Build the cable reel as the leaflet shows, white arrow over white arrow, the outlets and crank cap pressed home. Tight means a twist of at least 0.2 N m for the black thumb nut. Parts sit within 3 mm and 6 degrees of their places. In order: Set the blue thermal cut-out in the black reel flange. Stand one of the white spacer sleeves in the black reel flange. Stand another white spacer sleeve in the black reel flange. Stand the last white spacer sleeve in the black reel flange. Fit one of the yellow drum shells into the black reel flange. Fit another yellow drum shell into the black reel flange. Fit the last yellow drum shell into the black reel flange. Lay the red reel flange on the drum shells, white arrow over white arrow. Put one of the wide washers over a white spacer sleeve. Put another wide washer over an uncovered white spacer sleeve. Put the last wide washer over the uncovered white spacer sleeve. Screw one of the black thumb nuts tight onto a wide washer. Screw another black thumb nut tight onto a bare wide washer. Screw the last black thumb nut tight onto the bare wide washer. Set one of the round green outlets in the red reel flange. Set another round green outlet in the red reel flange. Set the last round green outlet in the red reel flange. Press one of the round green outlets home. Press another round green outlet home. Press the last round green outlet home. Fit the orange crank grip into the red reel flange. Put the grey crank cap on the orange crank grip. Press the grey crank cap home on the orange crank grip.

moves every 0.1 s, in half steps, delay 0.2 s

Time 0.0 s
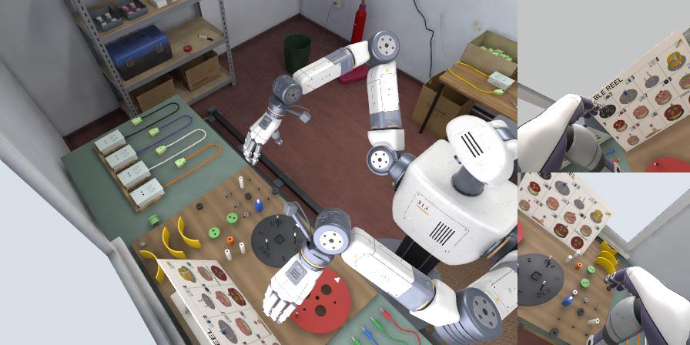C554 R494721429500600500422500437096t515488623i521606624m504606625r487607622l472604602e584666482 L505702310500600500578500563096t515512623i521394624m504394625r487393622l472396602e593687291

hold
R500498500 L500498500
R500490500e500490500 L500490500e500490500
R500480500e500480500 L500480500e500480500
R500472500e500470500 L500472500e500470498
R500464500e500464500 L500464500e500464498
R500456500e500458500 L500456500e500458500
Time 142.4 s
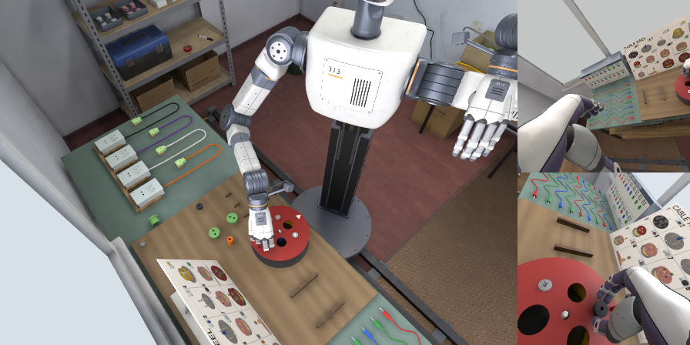C554 R491767373500600501519501402028t514526624i524569625m507568625r491540564l479539557e465728475 L608652380500600500545500589096t515512623i521394624m504394625r487393622l472396602e686651386

R498498499499390497500t501499500r500500502e472460432
R501498498501388498500t501504500i500496500m500495500l500500502
R503498499501386498500m500495500
R501498498500390500500i500495500m500495500
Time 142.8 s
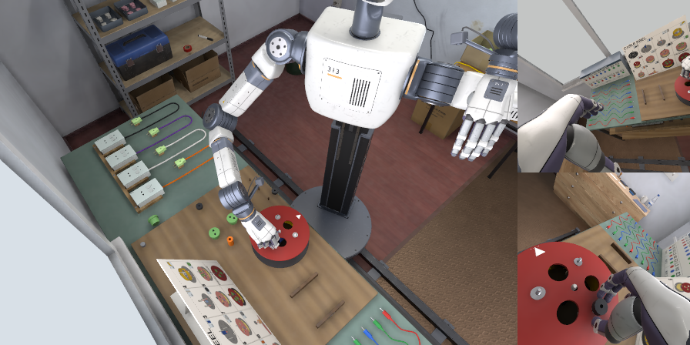C554 R491767373499600500583501445029t514525624i524569625m507569625r491540565l479539558e453717465 L608652380500600500545500589096t515512623i521394624m504394625r487393622l472396602e686651386

R500498500501424498500t500503500i500495500m500495500
R500498500501472498500i500498499m500498499
R499500502500534500500t501514496i499494498m499495497r499501498l500500498
R499500502500584500500t502524491i498490496m499490495r500500497
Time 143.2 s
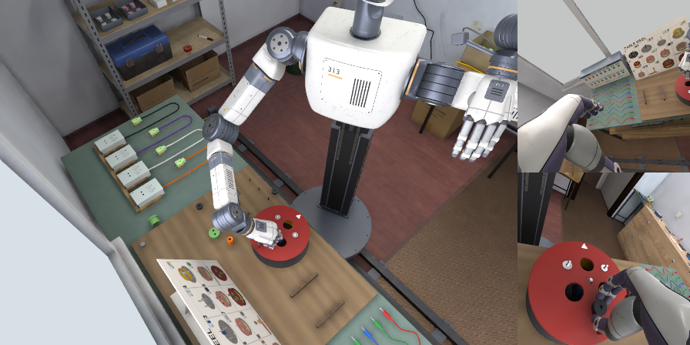C554 R491767372500600500600500506021t515528624i524564626m507564626r491540565l479539560e456712447 L608652380500600500545500589096t515512623i521394624m504394625r487393622l472396602e686651387

R499500502500608500500t502524491i498489496m499489495r500500497l501500497
R500500500500612500500t502518494i498491498m500491497r500500497
R503498499498610499500t503520493i498490497m500490496r500500497l501501498e514536582
R503498499497610501500t503518494i498490497m500491496l500500498e546556572
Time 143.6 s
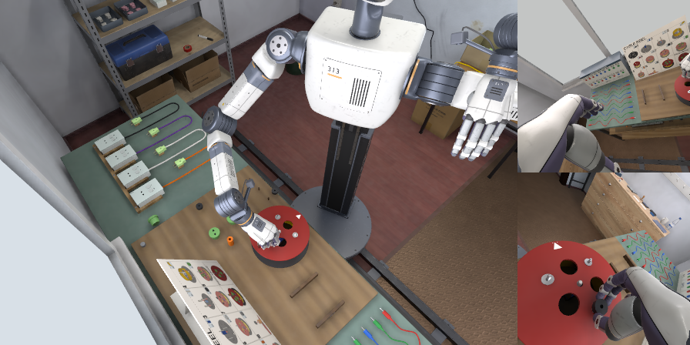C554 R491767373500600501586501449018t514531623i524564625m506564625r490540562l479539557e453716459 L608652380500600500545500589096t515512623i521394624m504394625r487393622l472396602e686651387

R501498498500612500500t501508498i499496499m500496499r499500500l500499500
R502498497500610500500t500499500i500501500m500501500r500500502l500500501e587564534
R499498497499580502500t500498500i500503500m500503500
R499498497499534502500t500498500i500505500m500504500l500500501
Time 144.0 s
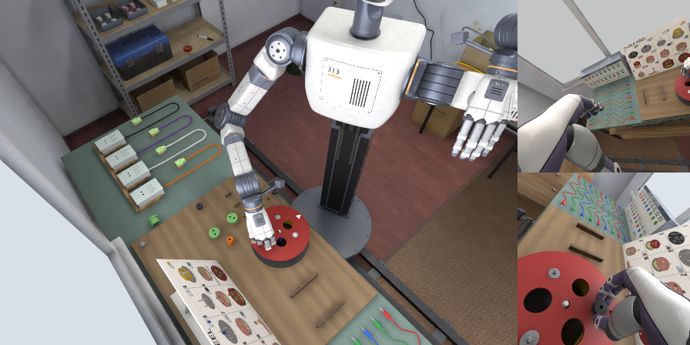C554 R491767373501600501523501403019t514530624i524564625m506564625r490540561l479539555e461725474 L608652380500600500545500589096t515512623i521394624m504394625r487393622l472396602e686651386

R501502498502472501500
R501502498502420501500i500501500
R497502501500394500500t501500499
R497500501501388498500e437444450
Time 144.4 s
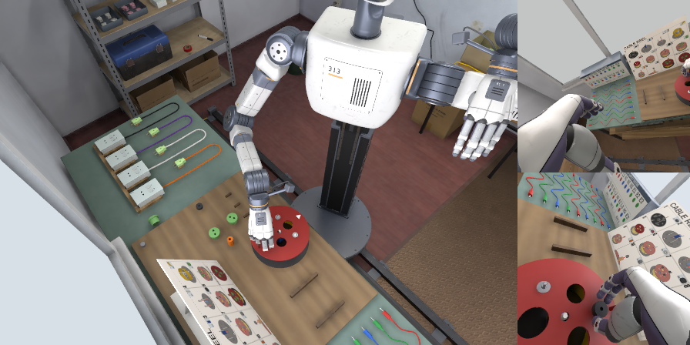C554 R492767372500600501515501401027t514526624i524569625m506568625r490540562l479539557e468730475 L608652380500600500545500589096t515512623i521394624m504394625r487393622l472396602e686651387

R497500501501386498500
R501498498499384497500t501501501i500498500m501497500r500500504l500500503
R501498498499384497500t500502501i500496500m501496500
R501498498501386498500t500502501m500496500
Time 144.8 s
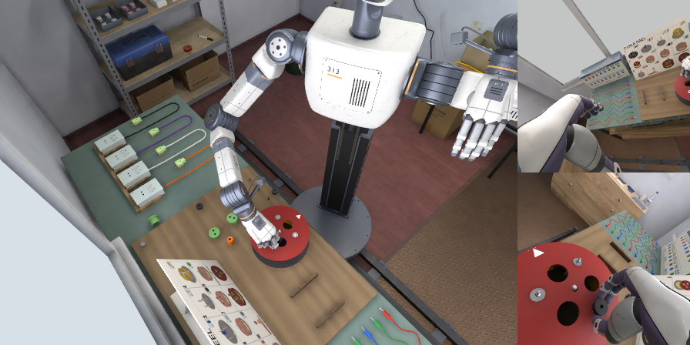C554 R491767373499600501582501443026t515527623i524568625m506568625r490540563l479539557e454718465 L608652380500600500545500589096t515512623i521394624m504394625r487393622l472396602e686651386

R500498500501420498500t500504500i500496500m500496500
Rt500504500i500501500m500501500
R501500503500526500500t501507498i499496499m500497499r500500499
R501500503500578500500t502517495i498490497m499492497r500500497l501500498
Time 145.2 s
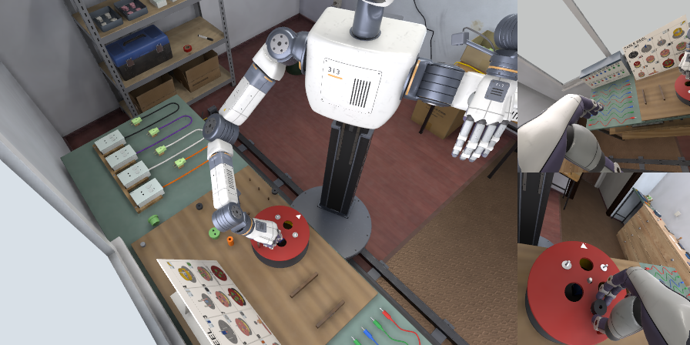C554 R491767372500600500600500505021t515529624i524566626m506564625r490540566l478539560e456713447 L608652380500600500545500589096t515512623i521394624m504394625r487393622l472396602e686651386

R501500503500606500500t503526490i498486496m499487495
R499500502500614500500t504526490i498486496r500500497l501500497
R502500501498612499500t505526490i498485495m500488495r500500497e508530584
R503498499498612499500t505523492i498486496m500489496l500500498
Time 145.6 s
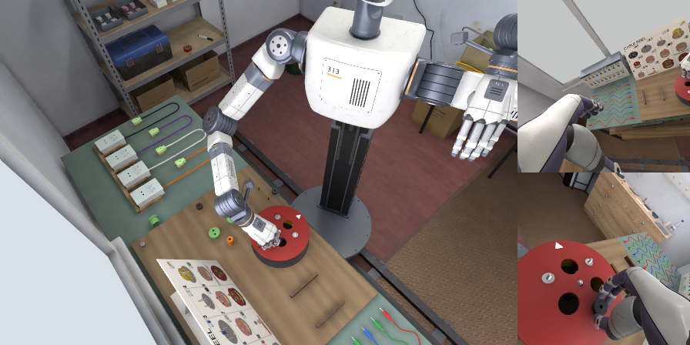C554 R491767373499600501587501451017t513531624i524564625m506562625r491540564l479539558e454716458 L608652380500600500545500589096t515512623i521394624m504394625r487393622l472396602e686651386

R503498499498610499500t502511497i499494498m500495498r499500500l500501500e551552554
R503498499498612499500t501500500i500501500m500501500r500500502l500500501
R501498498497584501500t500498500i500504500m499503500
R501498498499542502500t501496500i500505500m499504500
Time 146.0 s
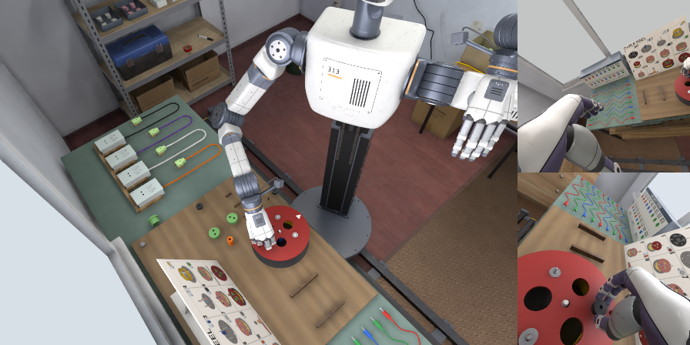C554 R491767373500600501526501403018t512530624i524564625m506562625r490540562l479540556e459724473 L608652380500600500545500589096t515512623i521394624m504394625r487393622l472396602e686651386

R501500498502480501500m500504500
R501500498502426501500
R496500500500396500500m500502500l500500501
R496500500498390499500t501499500m500502500r500500501e439442454
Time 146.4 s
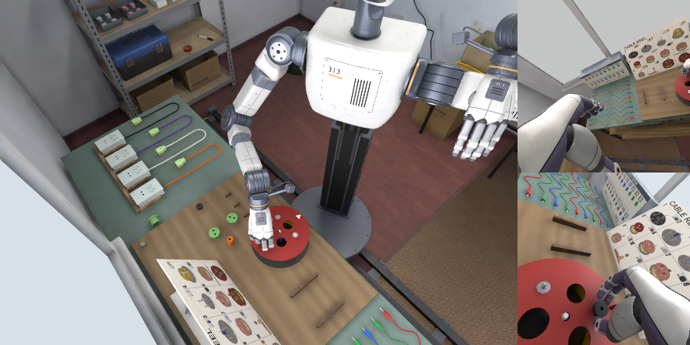C554 R492767373500600501513501401027t513526624i524569625m506567625r491540563l479539557e466729475 L608652380500600500545500589096t515512623i521394624m504394625r487393622l472396602e686651386

R498500499499390497500t502498500r500500502l500500502
R501498498501388498500t502500500i500499500m501500500r499500503
R501496498501388498500t501504500i500496500m501496500
R501498498499384497500i500496500
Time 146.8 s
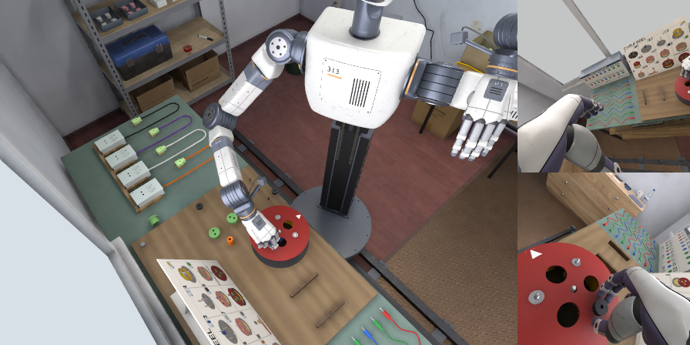C554 R491768373499600501580501440029t514525624i524569625m506569625r491540565l479539559e453717466 L608652380500600500545500589096t515512623i521394624m504394625r487393622l472396602e686651386

R501498498499412497500t500504500i500495500m500496500
R501498498501456498500t500498500i500495500m500495500
R500500500500486500500t500498500i499500500
Ri500501500m500498500
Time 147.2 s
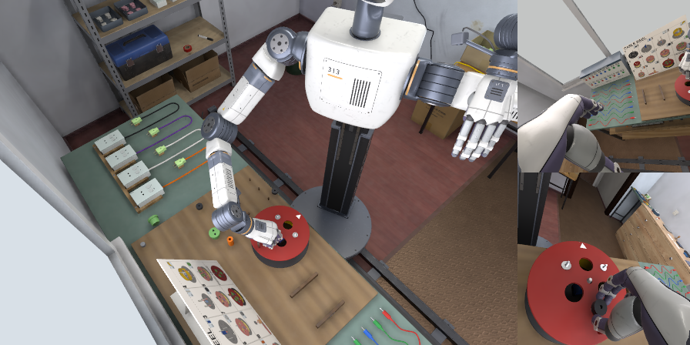C554 R491767372500600500600500504022t515528624i524565626m507565625r490540566l479539559e455712448 L608652380500600500545500589096t515512623i521394624m504394625r487393622l472396602e686651386

R499500502t501511498i499494498m499496498r500501498l500500499
Rt502522494i499488497m499491496r500500497l500500497
Rt502523492i498487496m499490495
R499500502500528500500t502518494i498490497m500492496r500500497l501501498
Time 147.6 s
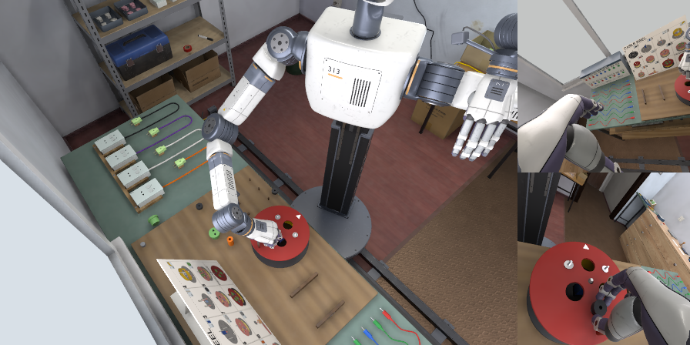C554 R491767372500600500600500507019t515529624i524564625m506562625r490540565l478540559e455711446 L608652380500600500545500589096t515512623i521394624m504394625r487393622l472396602e686651386

R499500502502574501500i498489497m500491497r500500497l501501498
R499500502500604500500r500500497l501501498
R499500502500614500500t503521493i498487496m500490496r500500497l500500498
R500500500498594499500t504524492i498486496m499489495r500501497l500500498
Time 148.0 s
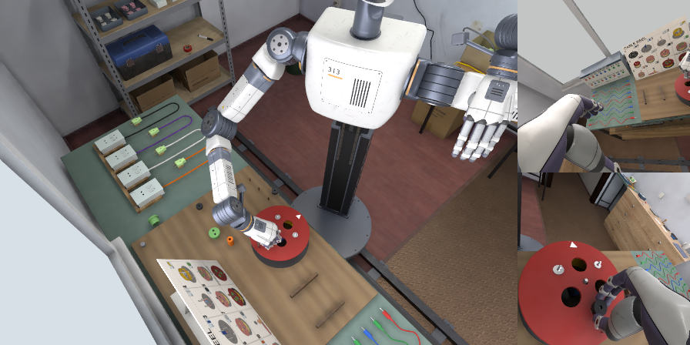C554 R491767372499600501596501474018t514530624i524563625m506562625r490540561l479540555e454713452 L608652380500600500545500589096t515512623i521394624m504394625r487393622l472396602e686651386

R500500500498564499500t505526491i498485495m499487494r500501497l500500498e509522549
R500500500497544501500t505526490l500501498e523528534
R501500498499538502500t504522492i498487495m500490495r500501498l500501498
R500500500500536500500t504525491i498486495m500489495e522524521
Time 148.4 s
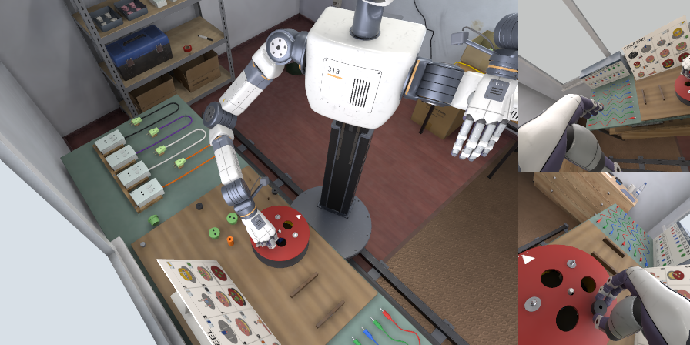C554 R491767373500600500565500424017t514530624i524563626m506561625r490541558l478541553e453718467 L608652380500600500545500589096t515512623i521394624m504394625r487393622l472396602e686651386

R500500500500536500500t504526490i498485495m500488495r500501499
R502500501500548500500t502515495i498492497m500493497
R503500499502576501500t501503500i499499500m499499500
R502500501500584500500t500498500i499502500m499502500r500499501
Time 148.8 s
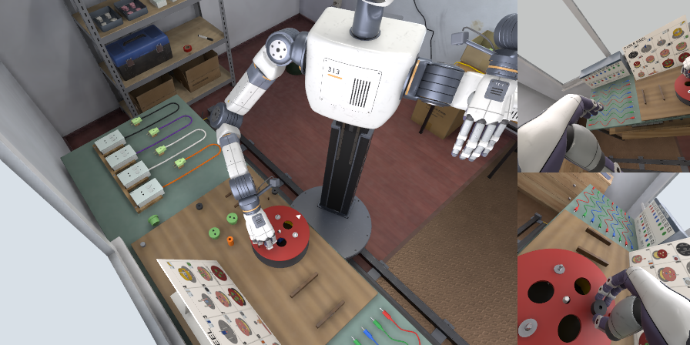C554 R491767373500600500542500409017t514530624i525562625m507561625r490542556l478542551e458723472 L608652380500600500545500589096t515512623i521394624m504394625r487393622l472396602e686651386

R500500500499556502500t501497500i500504500m500504500
R500500500499504502500t501495500i500507500m500507500r500499502l500499501
R501502498502444501500t502495500l500499503
R498502499502404501500t501497500i500503500r500501505l500499503e425444473
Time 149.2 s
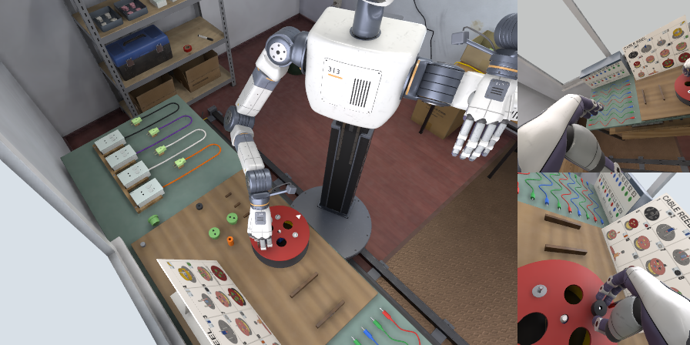C554 R491767373500600500499500400024t513526624i524566625m506565625r490541557l478542551e468731476 L608652380500600500545500589096t515512623i521394624m504394625r487393622l472396602e686651386

R496500500500390500500t501500500r500500504l501499506
R498500499499390497500
R500498500501388498500t500501500r500500502l500500503e477462428
R501498498501388498500t500505500i500495500m500495500r500500504l500499502
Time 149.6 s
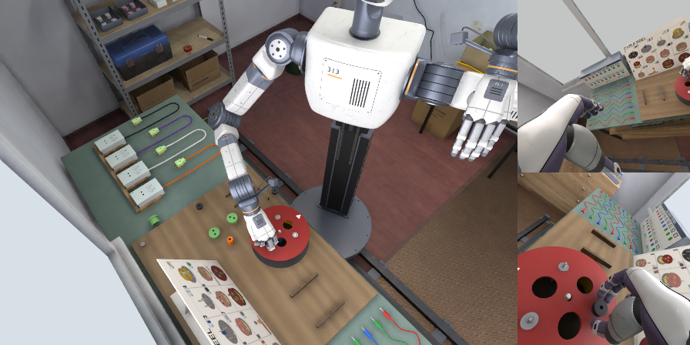C554 R491768373499600501560501420032t515523624i524570625m506570625r490541562l478540556e456721471 L608652380500600500545500589096t515512623i521394624m504394625r487393622l472396602e686651386

R503498499499386497500
R501498498499396497500t500504500i500494500m501495500
R501498498501436498500t500504500i500494500m501495500
R500498500501490498500t500499500i500497500m500495500
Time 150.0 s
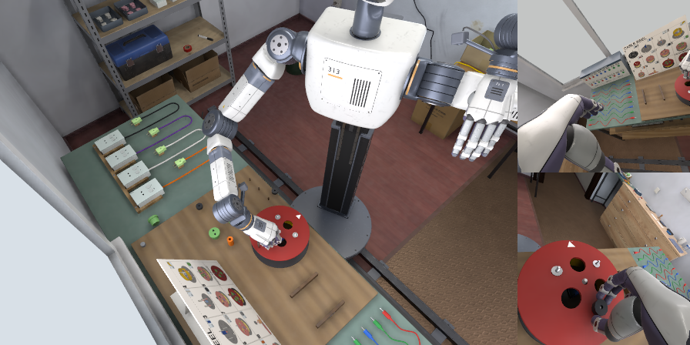C554 R491767373499600500599501488023t515527624i524566626m506565625r490540566l478539559e454714454 L608652380500600500545500589096t515512623i521394624m504394625r487393622l472396602e686651386

R499500502502550501500t500501499m500499499
R498500503502592501500t501513497i498493498m499495498r500500499l501501499
R498500503500612500500t503524493i498488496m499490495r500500497l501500497
R499500502498614499500t504529490i498485495m499486494l501500497
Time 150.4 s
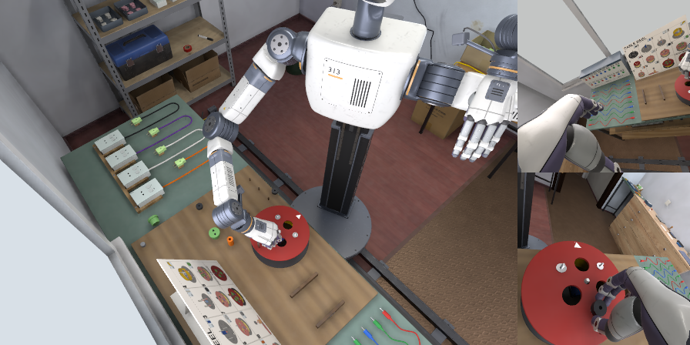C554 R491767372499600501598501482021t514527624i524564626m506563626r490540566l478539559e455713450 L608652380500600500545500589096t515512623i521394624m504394625r487393622l472396602e686651386

R503498499498612499500t505526490i498485494r500500497e524542582
R503498499498610499500t503519494i498488496m500490496e554558568
R503498499499614502500t501506498i499497499m500498499r500500501l500500501
R502498501499606502500t500499500i499502500m500502500
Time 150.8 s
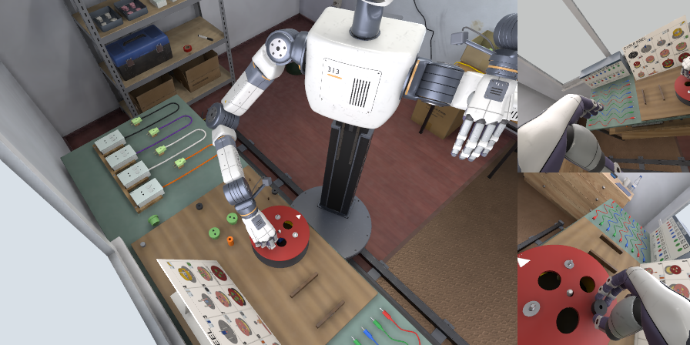C554 R491767373500600501555501417017t514530624i525562625m506562625r491540562l479539556e455720468 L608652380500600500545500589096t515512623i521394624m504394625r487393622l472396602e686651386

R501498498497570501500t500497500i499504500m500504500
R501498498498518499500t501496500i500507500m500506500
R501500498500456500500t502495500i500506500m500506500r500500501l500500501
R498502499502410501500t502496500m500504500r500500502l500500502e427450477
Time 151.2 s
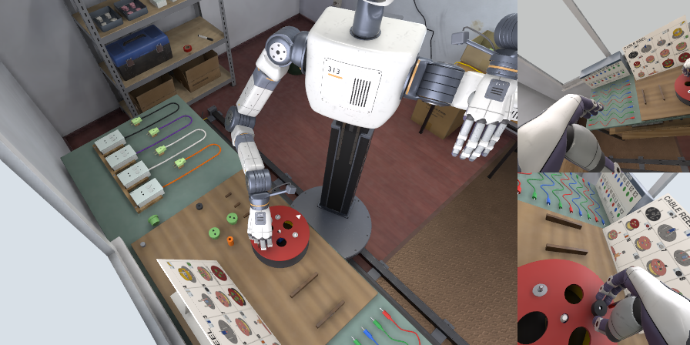C554 R491767373500600500499500400024t513526624i524566626m506565625r491540564l479539557e469731476 L608652380500600500545500589096t515512623i521394624m504394625r487393622l472396602e686651386

R496500500500390500500t501499500i500501500m500501500
R497498501498386499500i500499500
R498498499498388499500i500499500e471458430
R501498498501386498500t500505500i500494500m500495500
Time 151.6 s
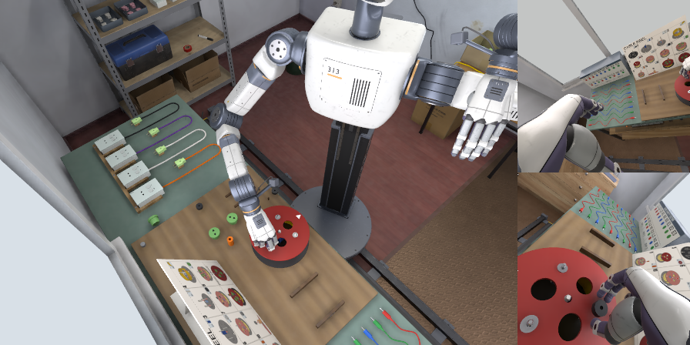C554 R491767373499600501558501418033t515523624i524571626m506570625r491540565l479539559e458723471 L608652380500600500545500589096t515512623i521394624m504394625r487393622l472396602e686651386

R504498498501384498500
R501498498501394498500t500504500i500494500m500495500
R500498500501432498500t500504500i500499500m500495500
R500500500501484498500t500501500m500495500
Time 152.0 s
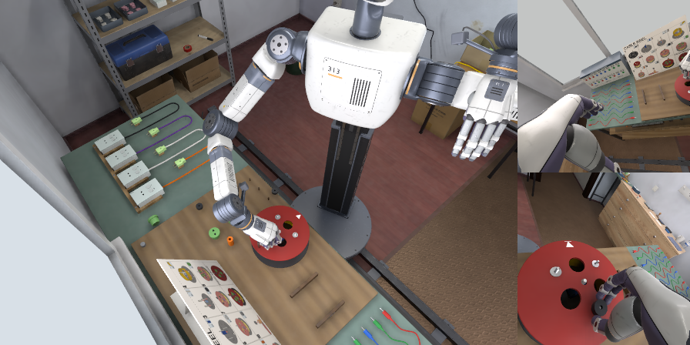C554 R491767373499600500599501487023t515527624i524565626m506566625r491540566l479539559e455715454 L608652380500600500545500589096t515512623i521394624m504394625r487393622l472396602e686651387

R499500502500544500500i499497500m500499500
R499500502500590500500t501511497i499492498m500495497r499500499l500500499
R498500503500610500500t502522493i498487496m500490495r500500497l500500497
R499500502500614500500t504528490i498485495m500486494r500500497l501500497
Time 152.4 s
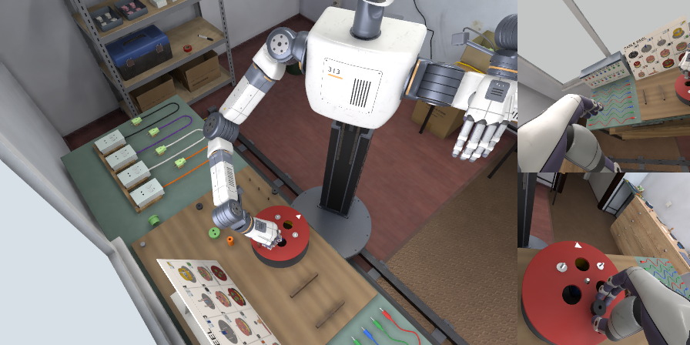C554 R491767372500600500599501484022t515527624i524564626m506564626r490540566l479539559e455714450 L608652380500600500545500589096t515512623i521394624m504394625r487393622l472396602e686651387

R500500500500614500500r500500497
R501498498498612499500t504519494i498489497m499490496l501500499e533542567
R501498498497610501500t501507498i499497499m499497499r500500501l499500500
R501498498499606502500t500499500i499502500m500502500l499500501
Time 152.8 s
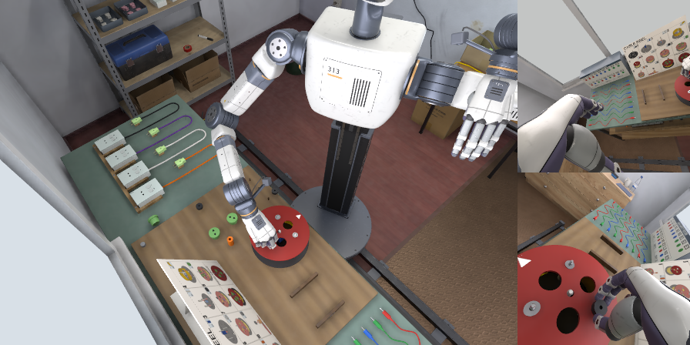C554 R491767373500600501556501417017t513530624i525562626m507563625r490540562l479539556e454719468 L608652380500600500545500589096t515512623i521394624m504394625r487393622l472396602e686651387

R500498500499572502500t500497500i499504500m500504500
R498498499499526502500t501496500i500506500m500505500
R499500497500462500500i500504500
R500502500500414500500i500504500m500503500r500500501l501500501
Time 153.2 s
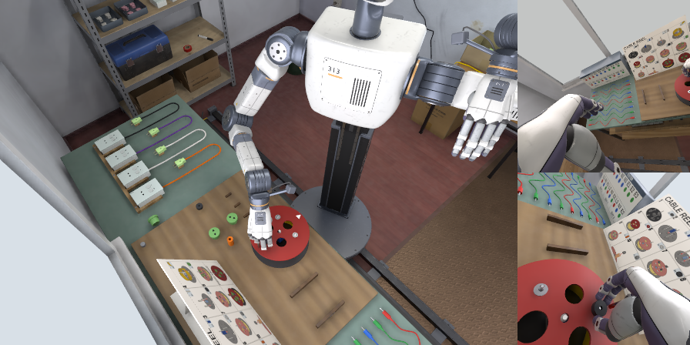C554 R491767373500600500499500400023t513527624i524566626m506566625r490540563l478539557e467729475 L608652380500600500545500589096t515512623i521394624m504394625r487393622l472396602e686651386

R497502501500392500500t501499500r500500502l501500502e426440464
R497500501500390500500
R499498497501390498500i499500500
R501498498501386498500t501504501i499494500m500495500r500500501l500500501
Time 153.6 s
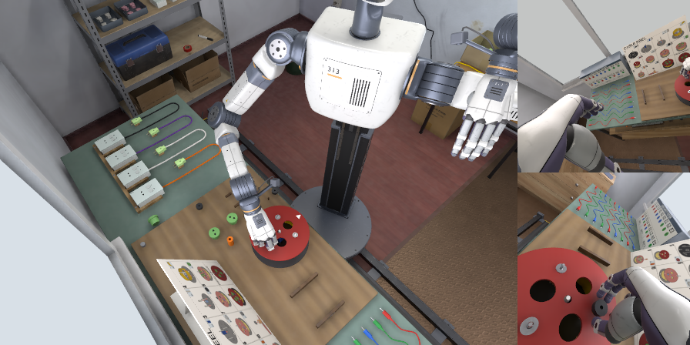C554 R491768373499600501555501417030t514525624i524570626m506569625r490540565l479539558e456721471 L608652380500600500545500589096t515512623i521394624m504394625r487393622l472396602e686651386

R503498499499384497500
R501498498499388497500t501505500i500494500m500495500
R501498498501426498500t500506500i500494500m500495500
Rt500500499i500498500m500495500
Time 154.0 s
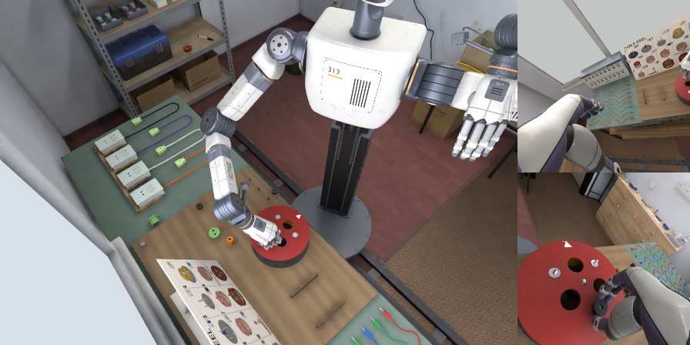C554 R491767373499600500599501483023t515528625i523565626m506565625r490540566l479539559e453714455 L608652380500600500545500589096t515512623i521394624m504394625r487393622l472396602e686651386

R501500503500532500500i500498499m500495500
R499500502500584500500t501512497i499492498m500496498r500500499l500500499
R498500503500608500500t502523493i499488496m500494496r500500497l500500498
R498500503500610500500t504531489i498485495m499489494l501500497
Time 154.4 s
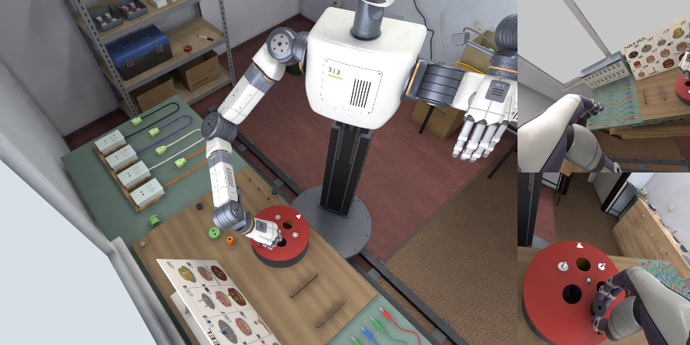C554 R491767372499600500599501487020t515527624i524564626m506561626r490540566l479539559e454712449 L608652380500600500545500589096t515512623i521394624m504394625r487393622l472396602e686651386

R502498501498588499500i497484495m499487494r500500497
R503498499498558499500t507528489i497484494r500500497l501501497e517526544
R503498499498540499500m500486494e530532531
R503498499498536499500m500487494r500500497l500500498
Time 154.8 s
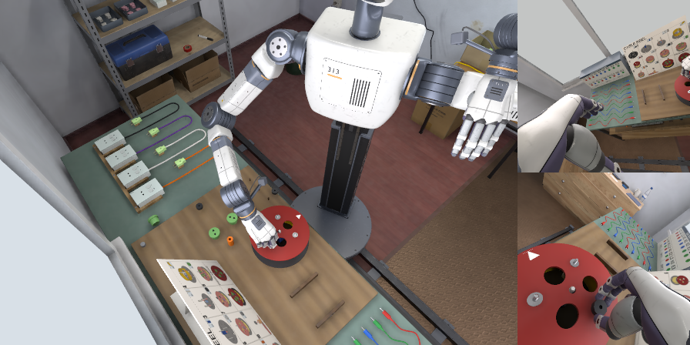C554 R491767373500600501569501428016t512531624i524563626m506562625r490540562l479539556e452716466 L608652380500600500545500589096t515512623i521394624m504394625r487393622l472396602e686651386

R501498498500536500500l500500498
R503498499500538500500t507527490i497485495m499488494
R503498499500556500500t503514496i498493498m500494497
R503500499500586500500t499500500i499500500m500501500r500500501l500500501e569554525
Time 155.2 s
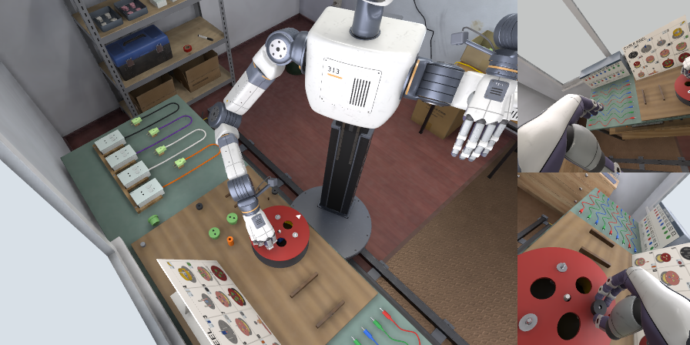C554 R491767373500600501547501412016t513531624i525563626m506561625r491540559l479540553e457721471 L608652380500600500545500589096t515512623i521394624m504394625r487393622l472396602e686651387

R503498499499580502500t500498500i500502500m500503500
R503498499499544502500t500497500i501504500m500504500
R501500498500486500500t502494500i500508500m500507500r500500502l500500502
R500502500500430500500t504494500i500506500r500501503
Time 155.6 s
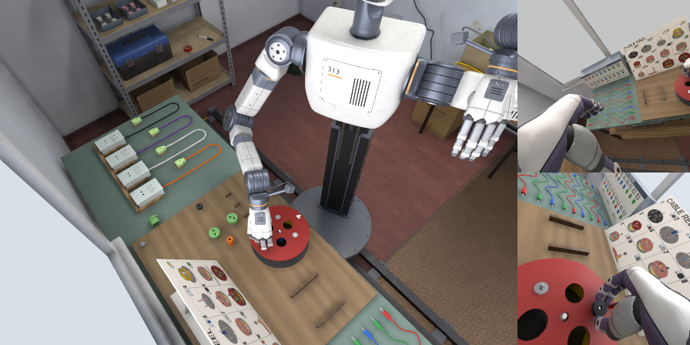C554 R491767373500600500500500400021t511528624i524564626m506564625r491540560l479540554e468730476 L608652380500600500545500589096t515512623i521394624m504394625r487393622l472396602e686651386

R496502500500398500500t503496500i499502500m500503500r499501503
R496500500500390500500t501500500r499501503l500500502e435442454
R498498499500388500500r500500502
R501498498499386497500t500502500r500500502l500500502
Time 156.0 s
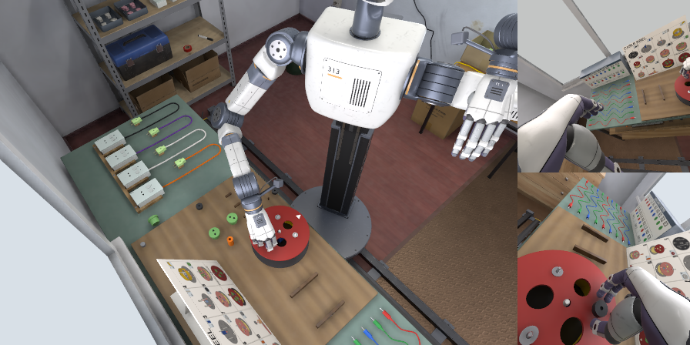C554 R491768373500600501548501412033t515522625i524570626m506570625r490541563l478540556e459723472 L608652380500600500545500589096t515512623i521394624m504394625r487393622l472396602e686651386

R501498498499386497500t500506500i500493500m500495500r500499502l501499502
R501498498501386498500
R500498500501410498500t500505500i500493499m500495500
R500498500501450498500t500505500i500495499m500495500
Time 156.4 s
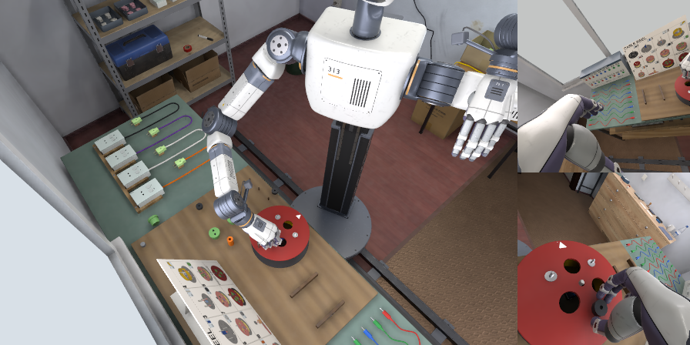C554 R491767373499600500597501475025t515526625i524566626m506567625r490540566l479539559e453715457 L608652380500600500545500589096t515512623i521394624m504394625r487393622l472396602e686651386

R500498500500482500500t500500499i500498499m500495500
Rt500502499i499498499m500499499
Rt501513497i498493498m500496498r500500499l500501499
Rt502524493i498488497m500491496r500500497l500500498
